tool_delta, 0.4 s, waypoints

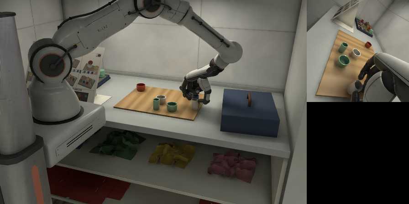R 188 536 1233, -2 100 3, -73 -3 68, 21, tips 24 37 155, 24 96 157, 9 62 106, -14 57 94, -31 55 84. Base. Camera 580, 0 40 92, 100 0 0

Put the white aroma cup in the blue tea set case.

R500499506500500500492t500504500i500492500m500500499r500500500l501501500 B500500500
